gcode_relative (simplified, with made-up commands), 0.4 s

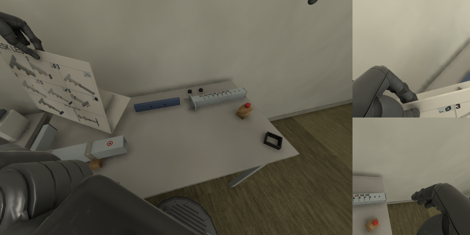R 569 -52 531, 0 0 -100, 100 0 0, 96, tips 15 -12 123, 21 106 124, 4 106 125, -13 107 122, -28 104 102. L 260 634 399, 4 -20 -98, -94 -34 3, 0, tips 14 -40 124, 21 -51 126, 7 -54 125, -10 -43 56, -22 -41 51. Base. Head 27 47. Camera 85 39 571, 57 30 -76, 45 -89 -2

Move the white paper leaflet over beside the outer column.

T2 G91 G1 X4.0 Y0.0 Z-42.3 A-1.7 B-0.4 C4.7 S0.4
T2 M100 (index) 0.7 -1.4 0.3
T2 M100 (middle) -0.5 0.9 -0.8
